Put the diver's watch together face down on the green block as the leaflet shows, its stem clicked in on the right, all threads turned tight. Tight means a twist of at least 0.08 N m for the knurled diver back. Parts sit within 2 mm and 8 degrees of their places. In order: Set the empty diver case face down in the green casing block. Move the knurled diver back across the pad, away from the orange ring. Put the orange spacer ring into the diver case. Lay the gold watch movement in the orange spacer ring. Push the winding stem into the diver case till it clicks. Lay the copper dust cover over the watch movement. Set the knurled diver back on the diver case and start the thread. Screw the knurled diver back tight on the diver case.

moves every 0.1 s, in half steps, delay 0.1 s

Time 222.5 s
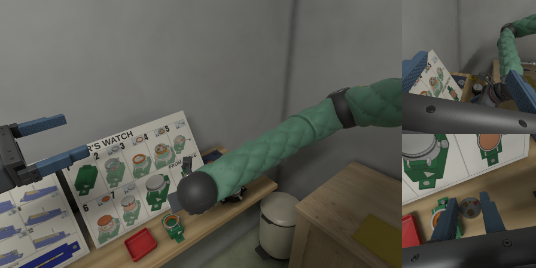C531 R472631370475574563593500537030e597578397 L436548339572507569566521428110e419626209

R462510457500538500500e375474488
R464512459500536500500e384476483
R471510465498528501500e407480482
R479506473498520501500e437490484
R492500486500512500500e463496488
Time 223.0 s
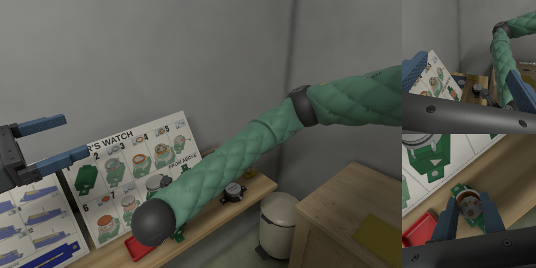C531 R462635360495574567600500507030e568572394 L436548339572507569566521428110e419626209

hold
R502498499
hold
hold
hold
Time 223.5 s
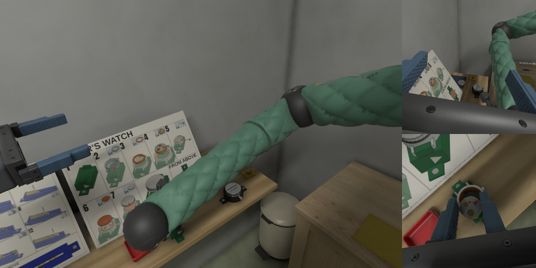C531 R461635359498574567600500503030e564571392 L436548339572507569566521428110e419626209

R502506512e494480506
R503516524e490460514
R503522524e483454513
R502522514e480462508
R502510506e484478503
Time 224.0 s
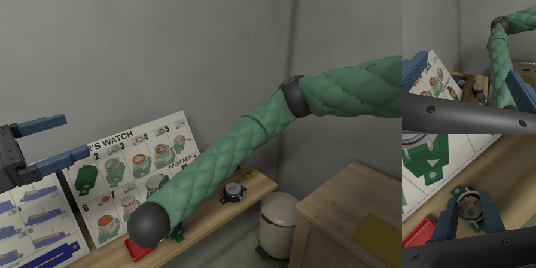C531 R461639363498574568600500503030e562565395 L436548339572507569566521428110e419626209

Re492492500
R504498499
hold
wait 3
R504496499
hold
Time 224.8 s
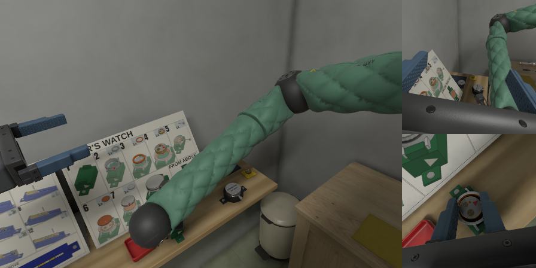C531 R461640363498574567600500504030e560561395 L436548339572507569566521428110e419626209

hold
hold
R502498499500500500511
hold
hold
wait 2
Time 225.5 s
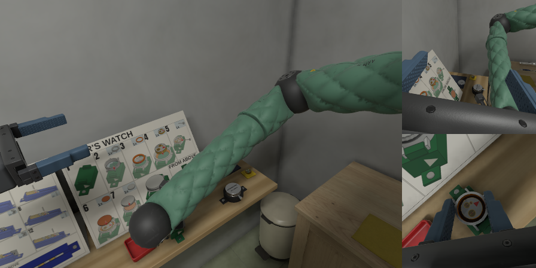C531 R461640363498574567600500504041e560561395 L436548339572507569566521428110e419626209

hold
R504476501500500500481e490468507
R510456505500498500500e486434517
R530448522501486502500e522424531
R556456541502476501500e567434542
R574464559502470501500e597436546
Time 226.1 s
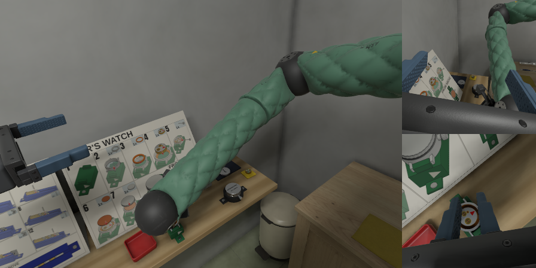C531 R465632367493573568599500510022e562550399 L435548339572507569566521428110e419626209

R577472567502466501500e609434542
R572478572503466503500e615440534
R568484573502466501500e623454525
R564486579502468501500e631468517
R560490586504468501500e633466512
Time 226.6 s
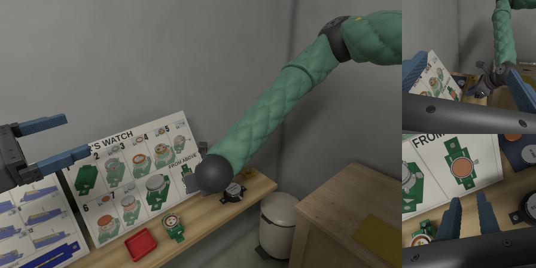C531 R484626386471571564591501541022e592533410 L436548340572507569566521428110e419626209

R555496590503468503500e616464502
R547498592503470503500e602462498
R540504597502472501500
R534508598502476501500e590510487
R526512601502478501500e592550480
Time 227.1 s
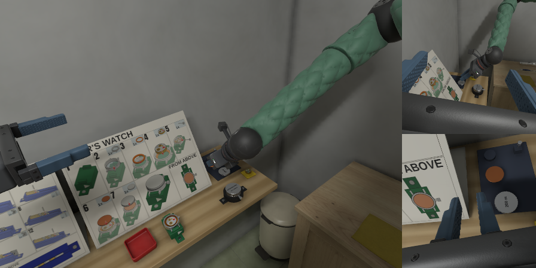C531 R496627411453569555577501564022e624524411 L436548339572507569566521428110e419626209

R523518602502478501500e580552480
R516520602501480502500e547546484
R510522603501482502500e528542487
R502524597502484501500e508534493
R498524590502486501500e493536496
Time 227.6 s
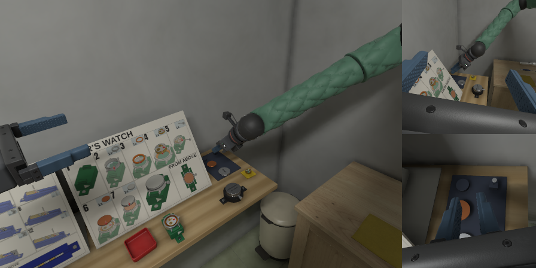C531 R500633439443568546563500577022e642534406 L436548340572507569566521428110e419626208

R496518568501492502500
R499512544501496502500
R499506519
R501500504
hold
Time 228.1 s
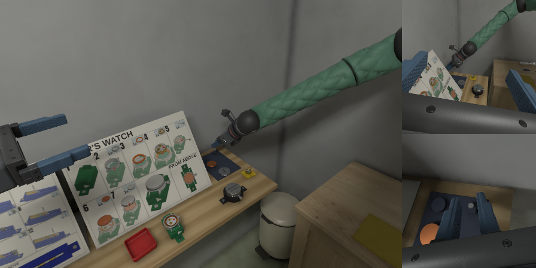C531 R500637453440567543558500581022e641539406 L436548340572507569566521428110e420626208

hold
hold
hold
R501498498
hold
R501498498
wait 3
R496510501496500501500
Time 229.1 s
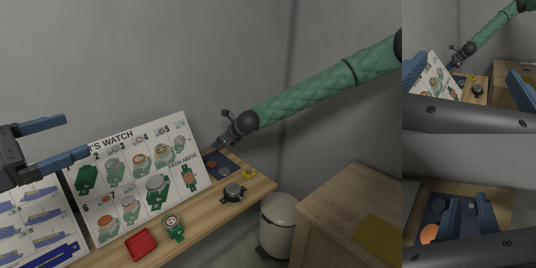C531 R499637453440567543559500581022e641539406 L436548339572507569566521428110e420626208

R493524504492500502500
R493528504492498502500
R498522501
R499512498
hold
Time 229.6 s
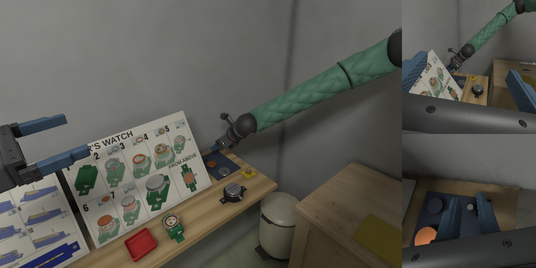C531 R498642454439568540558504581022e638541406 L436548340572507569566521428110e420626208

hold
R504498499
hold
hold
R501498498501500502478
